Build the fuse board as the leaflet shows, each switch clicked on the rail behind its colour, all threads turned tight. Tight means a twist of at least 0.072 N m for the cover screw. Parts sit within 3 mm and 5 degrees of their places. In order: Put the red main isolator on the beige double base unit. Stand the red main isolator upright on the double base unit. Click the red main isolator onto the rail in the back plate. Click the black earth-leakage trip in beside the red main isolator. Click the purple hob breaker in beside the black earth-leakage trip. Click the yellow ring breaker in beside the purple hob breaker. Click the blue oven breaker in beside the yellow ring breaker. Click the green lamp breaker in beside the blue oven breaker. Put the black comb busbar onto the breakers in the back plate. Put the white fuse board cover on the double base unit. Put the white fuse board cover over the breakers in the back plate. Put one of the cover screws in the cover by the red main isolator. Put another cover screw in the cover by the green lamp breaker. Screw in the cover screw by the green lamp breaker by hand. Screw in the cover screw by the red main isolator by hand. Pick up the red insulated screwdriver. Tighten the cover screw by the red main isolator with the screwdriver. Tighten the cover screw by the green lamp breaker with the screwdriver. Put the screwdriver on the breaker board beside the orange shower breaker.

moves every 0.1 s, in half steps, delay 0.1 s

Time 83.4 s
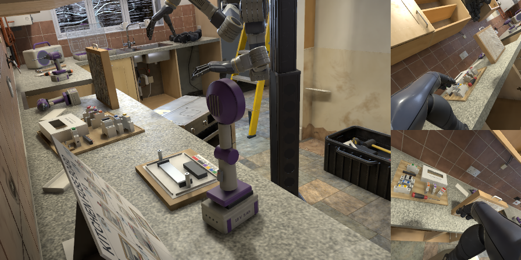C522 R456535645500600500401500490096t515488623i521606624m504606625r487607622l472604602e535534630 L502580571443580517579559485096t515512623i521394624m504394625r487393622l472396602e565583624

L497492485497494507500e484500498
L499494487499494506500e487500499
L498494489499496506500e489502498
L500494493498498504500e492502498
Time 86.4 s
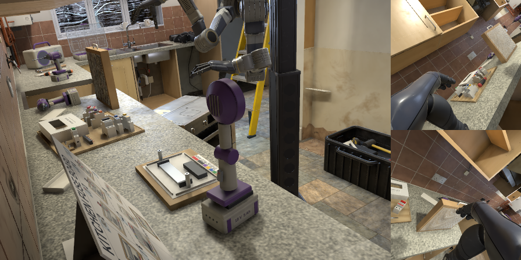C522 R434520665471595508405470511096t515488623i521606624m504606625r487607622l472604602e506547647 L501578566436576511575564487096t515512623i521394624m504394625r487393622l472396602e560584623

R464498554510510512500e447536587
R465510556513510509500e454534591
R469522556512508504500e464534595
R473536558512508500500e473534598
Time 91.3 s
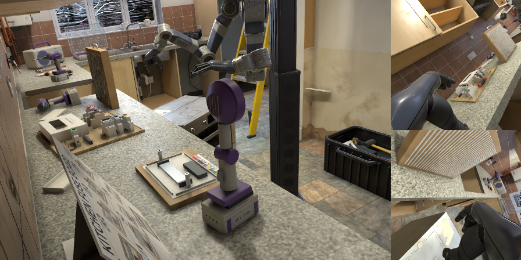C522 R434584703510595529406500534040t515508624i516583625m506543574r490540566l479539560e507575719 L501578566437577511575564487096t515512623i521394624m504394625r487393622l472396602e560584623

Rm500500501r500500501l500500501
B505501508
B514503522
B525506538
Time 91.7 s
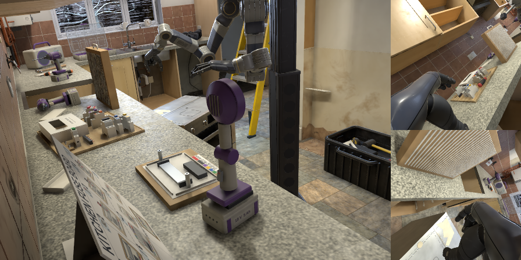C522 R433584702510595529406500534040t515509624i515584625m506543575r490540566l479539560e506575718 L502578566436576510575565488096t515512623i521394624m504394625r487393622l472396602e560584623

B534508551
B540510560
B543512566
B544512567
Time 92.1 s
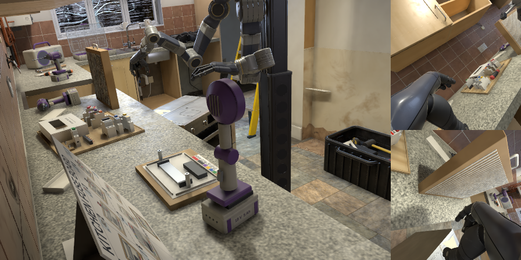C522 R413584676506595530402500519040t515509624i515585625m506543574r490540566l479539560e484575703 L501578551436577500576564499096t515512623i521394624m504394625r487393622l472396602e551584616

B541511563
R507496500500498500500 B536510556
R507496503 B529508545
B519504530
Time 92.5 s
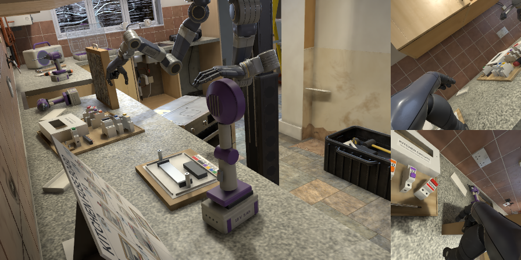C522 R394584637500595531400500499040t515509624i515585625m506543574r490540566l479539560e458575677 L504578531437577488575564514096t515512623i521394624m504394625r487393622l472396602e541584605

B509502514
hold
hold
hold
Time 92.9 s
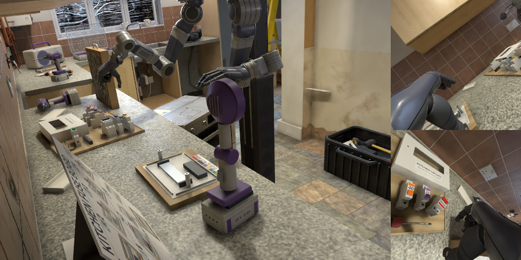C522 R390584625498595531400500493040t515509624i515585625m506543574r490540566l479539560e452575669 L506578526437577485574564518096t515512623i521394624m504394625r487393622l472396602e538584602

hold
hold
hold
hold
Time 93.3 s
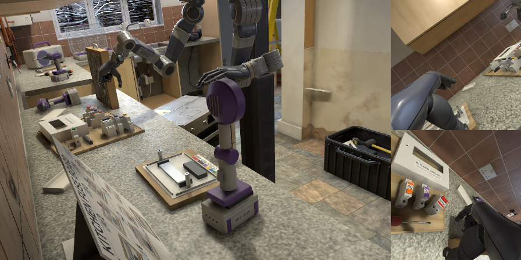C522 R390584626498595531400500493040t515509624i515585625m506543574r490540566l479539560e452575669 L507578526437576485574564518096t515512623i521394624m504394625r487393622l472396602e538584602

hold
hold
R467506490
R431512478
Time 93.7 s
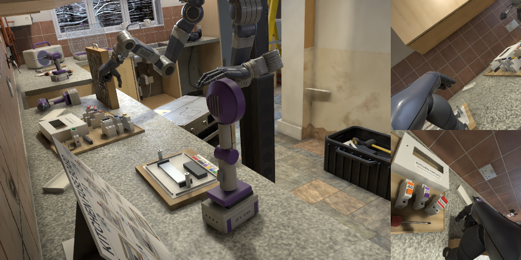C522 R390584625498595531400500493040t515509624i515585625m506543574r490540566l479539560e452575669 L506578526437576485574564518096t515512623i521394624m504394625r487393622l472396602e538584602

R419514474
R421514473
R422512474
R428510477
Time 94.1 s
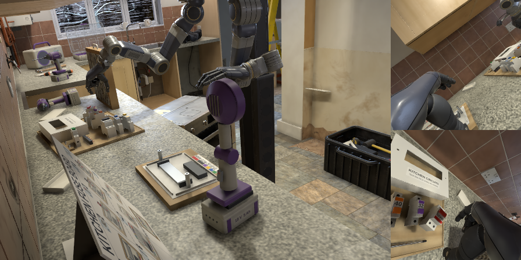C522 R374588620499595531400501494040t515509624i515585625m506543574r490540566l479539560e444569664 L506578526438577485574564518096t515512623i521394624m504394625r487393622l472396602e538584602

R457506485
hold
hold
hold
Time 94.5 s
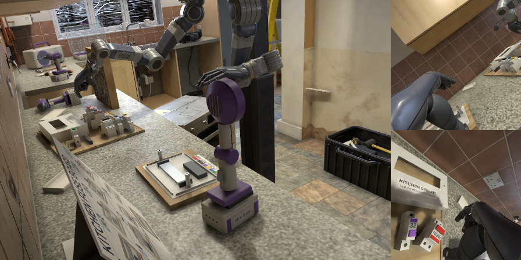C522 R363589617499595531400501494040t515509624i515585625m506543574r490540566l479539560e439563660 L506578526437577485574564518096t515512623i521394624m504394625r487393622l472396602e538584602

R499532506
R494564506
R496568505e512514507
R501554502e509510506
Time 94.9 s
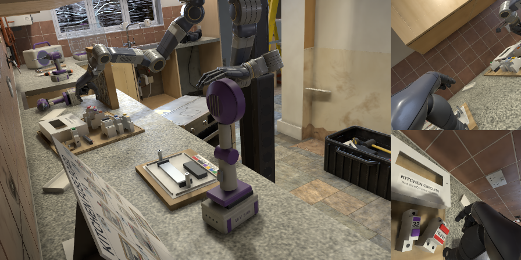C522 R363594617499595531400501493040t515509624i515585625m506543574r490540566l479539560e441565661 L507578526437576485574564518096t515512623i521394624m504394625r487393622l472396602e538584602

R503540501
R503526501
R503512501
hold
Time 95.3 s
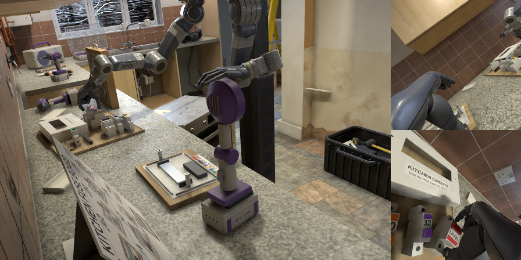C522 R363606618498595531400500493040t515509624i515585625m506543574r490540566l479539560e443567661 L506578526437577485574564518096t515512623i521394624m504394625r487393622l472396602e538584602

hold
Rt500505500i500495500
Rt500506500
Ri500495500
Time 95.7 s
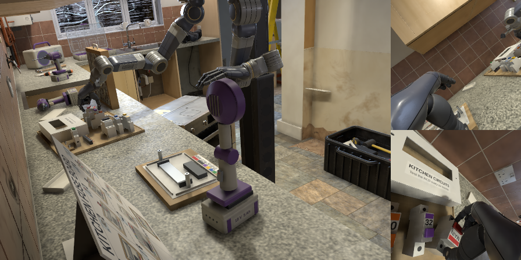C522 R363607617498595531400500493037t515511624i515582625m506543574r490540566l479539560e443568661 L506578526437577485574564518096t515512623i521394624m504394625r487393622l472396602e538584602

Rt500504500i500495500
Rt500503500i500495500
Rt500503500i500495500
Rt500504500i500496500
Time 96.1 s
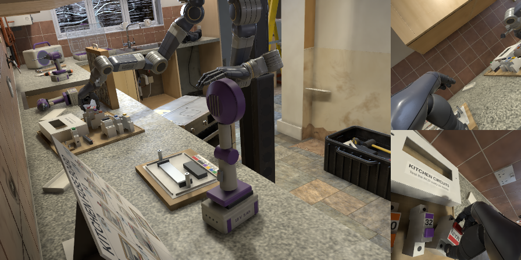C522 R363607617498595531400500493029t515516624i516577625m506543574r490540566l479539560e443568661 L506578526437577485574564518096t515512623i521394624m504394625r487393622l472396602e538584602

Rt500504500i500496500
Rt500504499i500495499
Rt501516497i501484497m500500497r500500498l500500498
Rt502527493i503473492r500500497l501500497
Rt503531491i504471490m500500497r500500497
Rt502532491i504470490m500500497r500500497l501501497
Rm500500497r500500497
Rm500500497r500500497l500500498
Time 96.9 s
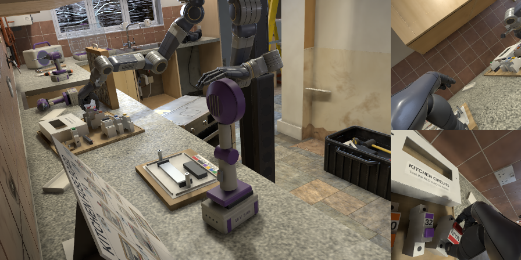C522 R363607618498595531400500493024t515519624i515572625m506544571r490540563l479539557e443568661 L506578526437577485574564518096t515512623i521394624m504394625r487393622l472396602e538584602

Rt503532490m500500497r500500497l500500498
hold
R501494502m500500497r500501497l500501498
R501468502
R503436501t502531491i505469490m500500497l500501498
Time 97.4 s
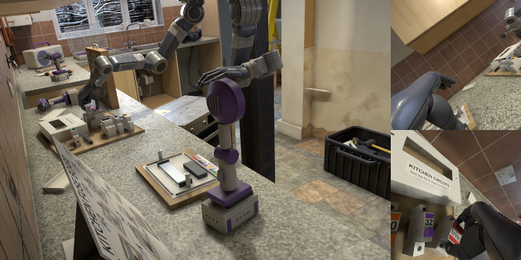C522 R363607618498595531400500493023t515520624i514572625m506544566r490540559l479540553e443568661 L506578526437577485574564518096t515512623i521394624m504394625r487393622l472396602e538584602

R503422501
R503420501m500501498r499501499l500501499
R507416500500496500500
R514418503500490500500
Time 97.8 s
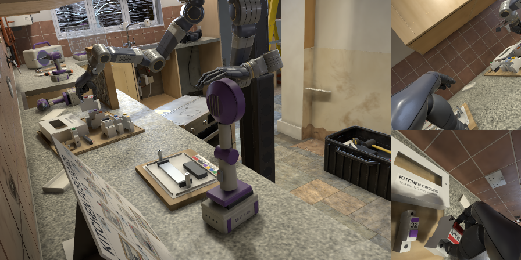C522 R363592618498595531400500493024t515520624i514572625m506544563r490541557l478541551e440564661 L506578526437577485574564518096t515512623i521394624m504394625r487393622l472396602e538584602

R533442510500472500500m500501500r500502499e501504531
R553470516500454500500
R562486519500448500500
R561490520500446500500
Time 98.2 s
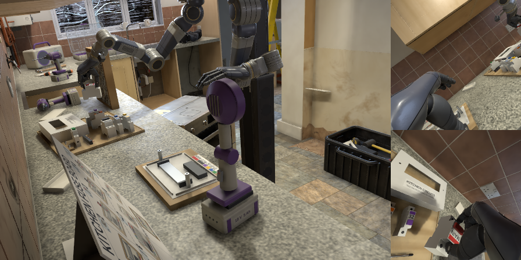C522 R369579619491595529404500473024t515520624i514572625m506545562r490543556l478542551e441566667 L506578526437577485574564518096t515512623i521394624m504394625r487393622l472396602e538584602

R560494519500446500500
R561494518502446499500
R561492518502446499500
R560492519500446500500
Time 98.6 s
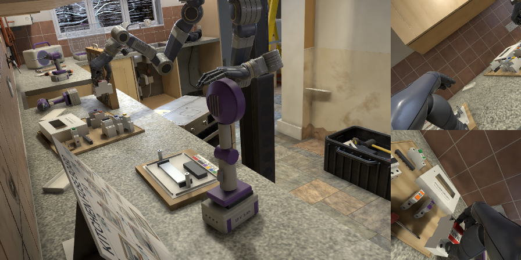C522 R382577623480595524423500436024t515520624i514572625m506545563r490543556l478542551e450574677 L506578526437577485574564518096t515512623i521394624m504394625r487393622l472396602e538584602

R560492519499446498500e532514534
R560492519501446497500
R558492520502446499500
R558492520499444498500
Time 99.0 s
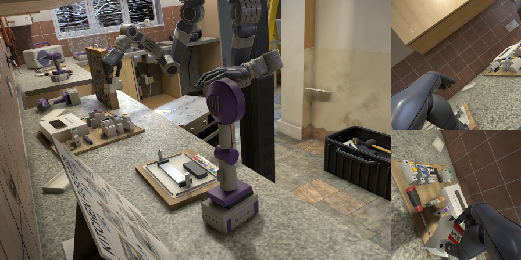C522 R394576627472595514455500411024t515520624i514572625m506545563r490543556l478542551e458577684 L506578526437577485574564518096t515512623i521394624m504394625r487393622l472396602e538584602

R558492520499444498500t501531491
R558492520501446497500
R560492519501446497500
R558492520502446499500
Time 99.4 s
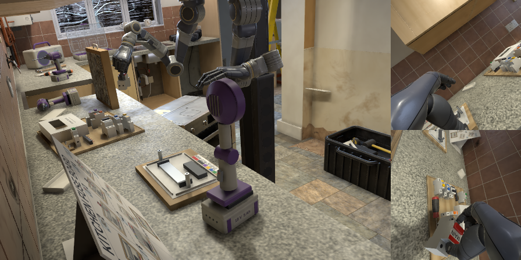C522 R407574631468595501496500400024t514520624i514572625m506545563r490543556l478542551e463579688 L506578526437577485574564518096t515512623i521394624m504394625r487393622l472396602e538584602

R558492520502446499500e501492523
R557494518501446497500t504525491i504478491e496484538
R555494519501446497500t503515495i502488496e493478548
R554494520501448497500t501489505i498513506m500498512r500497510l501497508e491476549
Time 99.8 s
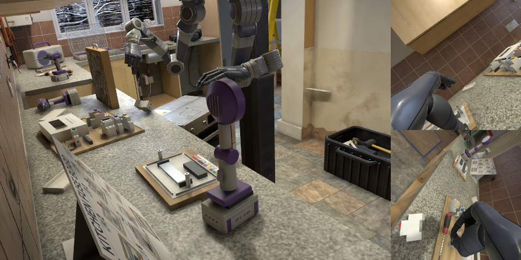C522 R418572634469595490532501405000t514541619i518550619m506545562r490543556l478542551e464577693 L506578526437577485574564518096t515512623i521394624m504394625r487393622l472396602e538584602

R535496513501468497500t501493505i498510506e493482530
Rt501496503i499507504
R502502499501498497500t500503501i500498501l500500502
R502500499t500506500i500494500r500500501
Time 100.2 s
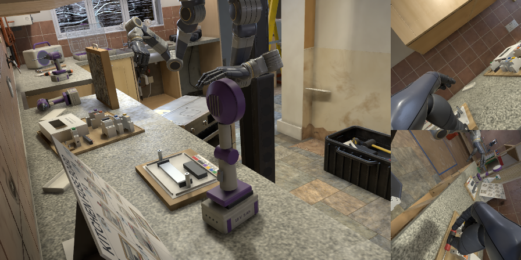C522 R427571637474595482558501419002t515534624i516560626m506543574r490540565l479539559e463574700 L506578526437577485574564518096t515512623i521394624m504394625r487393622l472396602e538584602

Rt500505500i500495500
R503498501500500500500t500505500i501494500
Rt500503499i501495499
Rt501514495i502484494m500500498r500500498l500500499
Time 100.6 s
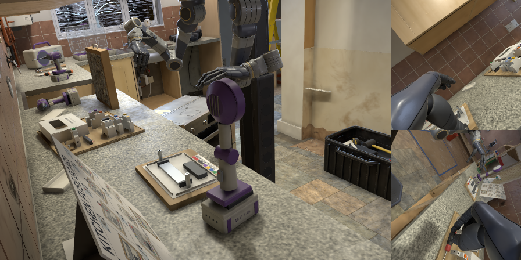C522 R427572636474595482559501419000t515540624i516554626m506543574r490540566l479539559e463574700 L506578526437577485574564518096t515512623i521394624m504394625r487393622l472396602e538584602

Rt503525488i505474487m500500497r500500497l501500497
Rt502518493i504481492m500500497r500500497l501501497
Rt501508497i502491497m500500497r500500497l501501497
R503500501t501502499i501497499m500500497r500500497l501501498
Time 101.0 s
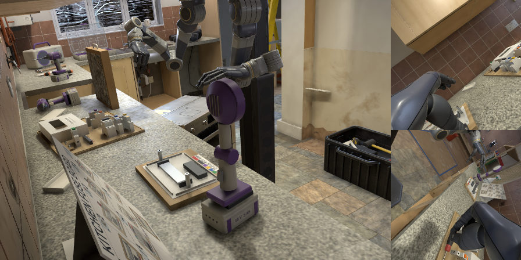C522 R426572636475595482559501419000t514542624i517551625m506543572r490540563l479539557e462574700 L506578526437577485574564518096t515512623i521394624m504394625r487393622l472396602e538584602

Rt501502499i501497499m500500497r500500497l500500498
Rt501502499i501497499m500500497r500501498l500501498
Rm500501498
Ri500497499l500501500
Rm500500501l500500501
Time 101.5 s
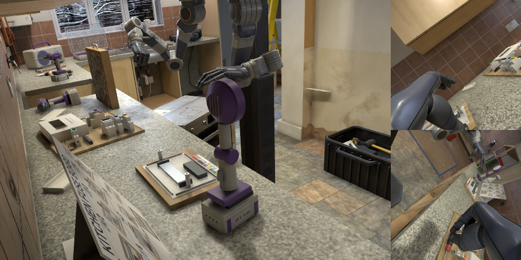C522 R427572636475595482559500419000t515540624i518552626m506544567r490541560l479541554e463574700 L506578526437577485574564518096t515512623i521394624m504394625r487393622l472396602e538584602

Rr500500501
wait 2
B498502500
B492508500
B484517500
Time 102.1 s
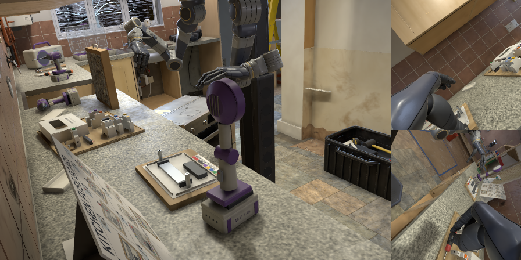C522 R427572636475595482559500419000t515540624i517552626m506544568r490541560l478541555e463574699 L506578526438577485574564518096t515512623i521394624m504394625r487393622l472396602e539584602

B475527500
B468535499
B463540499
B459543499
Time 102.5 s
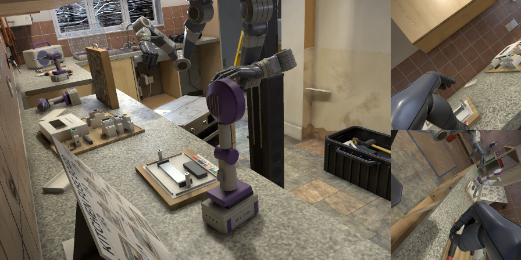C522 R441572632475595482559500419000t515540624i517552626m506544568r490541561l478541555e477574695 L520578522438577484575564518096t515512623i521394624m504394625r487393622l472396602e553584597

B458545500
B460544500
B463540499
B467534499
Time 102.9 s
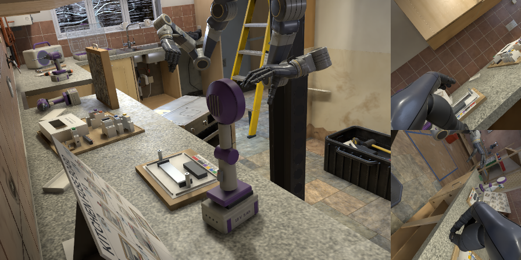C522 R467571624474595482559501419000t515540624i517552626m506544568r490541561l478541555e503574687 L547578513437576485574565518096t515512623i521394624m504394625r487393622l472396602e578584589

B474528500
Ri501498499 B482519500
B491510500
hold
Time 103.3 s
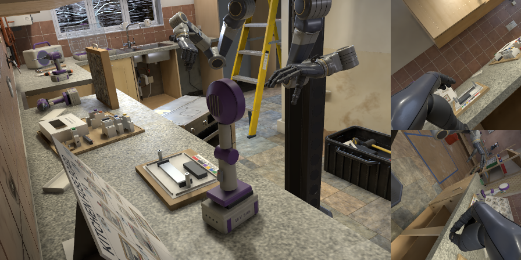C522 R484571618474595482558501419000t515540624i517552626m506544568r490541561l478541555e519574682 L564578508437576485574565518096t515512623i521394624m504394625r487393622l472396602e595584584

Ri500497499
hold
hold
hold
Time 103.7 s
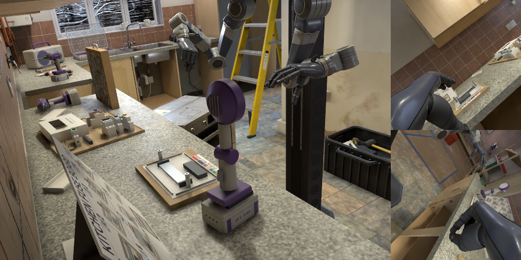C522 R483572618475595482558500419000t515541624i517552625m506544568r490541561l478541555e520574681 L563578508438577485575564518096t515512623i521394624m504394625r487393622l472396602e595584583

hold
hold
hold
hold
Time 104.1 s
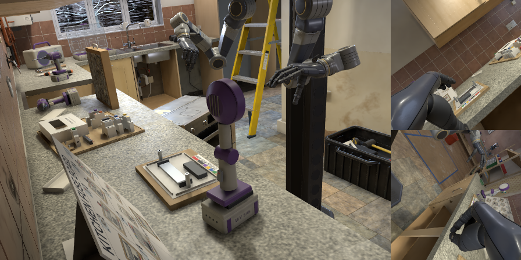C522 R484572618474595482558501419000t515541624i517552625m506544568r490541561l478541555e520574681 L564578508437576485574564518096t515512623i521394624m504394625r487393622l472396602e596584583

hold
R506502501 L504504500
R506508501e500512500 L504510500e500510500
R503516501e497518499 L503516501e500520500
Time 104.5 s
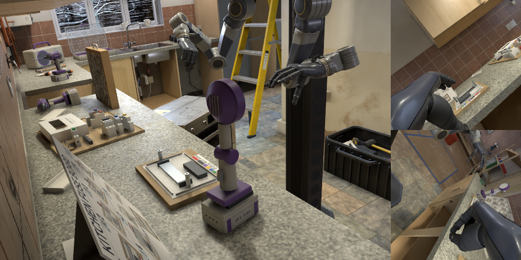C522 R484572618475595482558500419000t515541624i517552625m506544568r490541561l478541555e521574681 L563578508437577485574564518096t515512623i521394624m504394625r487393622l472396602e596584583

R502522499e496524500 L503522501e500526500
R500528500e498528501 L503528501e500530500
R502534499e498536501 L503534501e500536500
R503540501e500540500 L503540501e500540500
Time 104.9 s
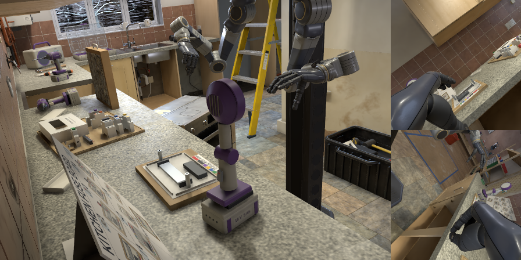C522 R484577618475595482558500419000t515541624i517552625m506544568r490541561l478541555e520579681 L563584508437577485574564518096t515512623i521394624m504394625r487393622l472396602e595589583

R503544501e504544500 L502546499e499540503
R503550501e509546496 L502550499e499538506
R503544501e505542497 L503544501e499538503
R503536501e498538501 L503538501e500540500
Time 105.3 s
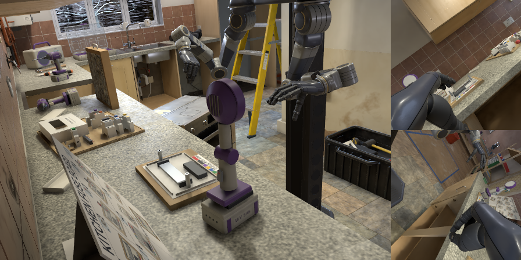C522 R484586618474595482558501419000t515541624i517552625m506544568r490541561l478541555e522589681 L563592508437576485574564518096t515512623i521394624m504394625r487393622l472396602e595598584

R503538501e498538501 L503538501e500540500
R503540501e500540500 L503540501e500540500
R502538499e500540500 L503540501e500540500
R502536499t500503499e497538499 L503536501e500540500
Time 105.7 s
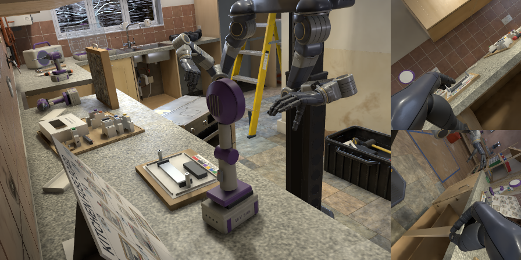C522 R484597618474595482558501419000t515541624i517552625m506544568r490541561l478541555e522598681 L564603508437577485574564518096t515512623i521394624m504394625r487393622l472396602e595607584

R503538501e500540500 L502538499e500540500
R503538501e500540500 L502538499e500540500
R503538501e500540500 L503540501e501540502
R503538501e498540501 L501538502e501540502
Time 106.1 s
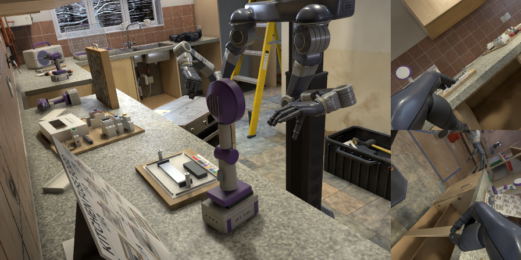C522 R484604618474595482558500419000t515541624i517552625m506544568r490541561l478541555e522607681 L563611508437577485574564518096t515512623i521394624m504394625r487393622l472396602e595616584

R503540501e500542500 L501542502e500540500
R502540499e500540500 L503540501e500540500
R502538499e500538500 L502538499e500540500
R503536501e498538501 L502538499e500540500
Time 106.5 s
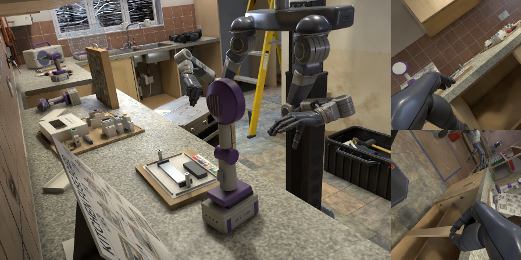C522 R484615618474595482558500419000t515541624i517552625m506544568r490541561l478541555e522616681 L564621508437577485574564518096t515512623i521394624m504394625r487393622l472396602e595625584

R503536501e498540501 L503538501e500540500
R501538502e498540501 L503538501e500540500
R502542499e502542499 L503540501e500540500
R502540499e502540499 L502540499e500540500
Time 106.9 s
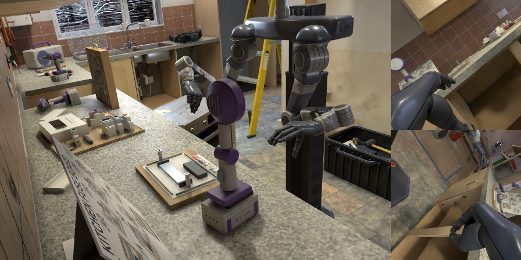C522 R484623618474595482558500419000t515541624i517552625m506544568r490541561l478541555e522625681 L563629508437576485574564518096t515512623i521394624m504394625r487393622l472396602e595634584

R503538501e500538500 L502540499e500538500
R503536501e498538501 L503538501e500538500
R503536501e498538501 L503536501e500540500
R501536502e497538499 L500536500e500540500
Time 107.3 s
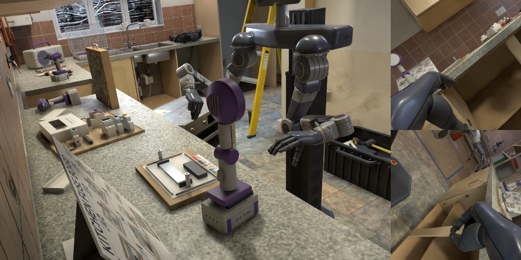C522 R484632618475595482558500419000t515541624i517552625m506544568r490541561l478541555e522634681 L564638508437577485574564518096t515512623i521394624m504394625r487393622l472396602e595642584

R500538500e500540500 L500540500e500540500
R502538499e500540500 L503540501e500540500
R503538501e500540500 L503540501e500540500
R503540501e500540500 L503540501e500540500
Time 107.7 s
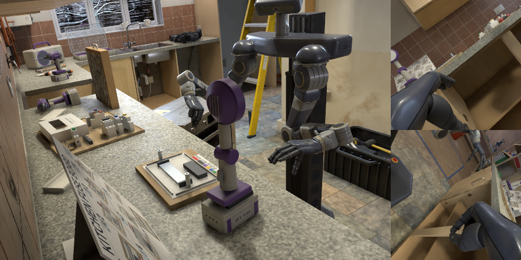C522 R484641618474595482558500419000t515541624i517552625m506544568r490541561l478541555e522642681 L563647508437577485574564518096t515512623i521394624m504394625r487393622l472396602e595651584

R502540499e500540500 L502540499e500540500
R502538499e500540500 L502538499e500540500
R503536501e500538500 L503536501e500540500
R503536501e498538501 L501536502e500540500
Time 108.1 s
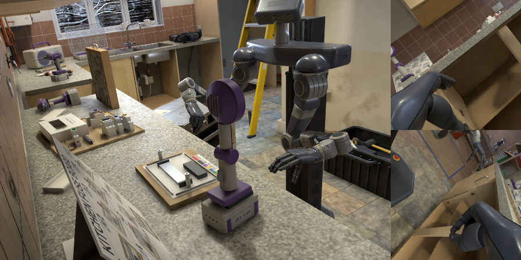C522 R484650618474595482558500419000t515541624i517552625m506544568r490541561l478541555e522651681 L563656508437576485574564518096t515512623i521394624m504394625r487393622l472396602e595660584

R501540502e500540500 L500540500e500540500
R500540500e500540500 L502540499e500540500
R502538499e500540500 L503538501e500540500
R503538501e500540500 L503538501e500540500
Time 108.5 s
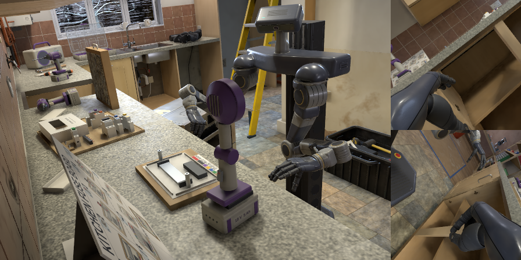C522 R484659618474595482558500419000t515541624i517552625m506544568r490541561l478541555e522660681 L563665508437577485574564518096t515512623i521394624m504394625r487393622l472396602e595669584

R503538501e500540500 L503540501e500540500
R502536499e496538500 L502538499e502540499
R502530499e492536503 L500532500e502542496
R501524502e491530504 L500524500e501538494
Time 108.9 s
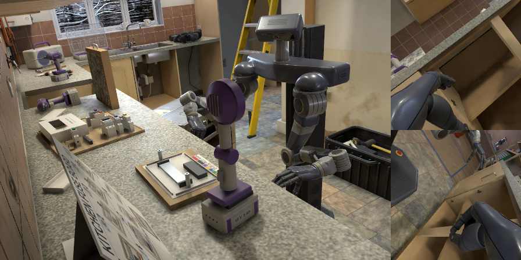C522 R484667618475595482558500419000t515541624i517552625m506544568r490541561l478541555e521669681 L564674508437576485574564518096t515512623i521394624m504394625r487393622l472396602e595678584

R501516502e494520502 L503516501e501526497
R502510499e500512500 L503510501e500512500
R502506499 L502506499e498504501
L502504499e498500501
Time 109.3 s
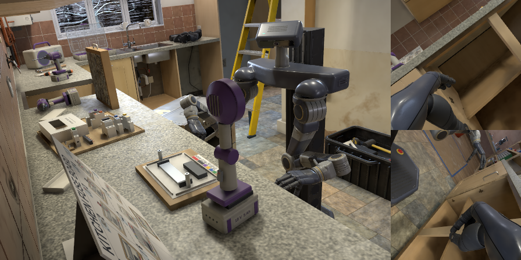C522 R484671618474595482558501419000t515541624i517552625m506544568r490541561l478541555e520674681 L564677508437576485574564518096t515512623i521394624m504394625r487393622l472396602e596684583

Le501500502
hold
hold
hold
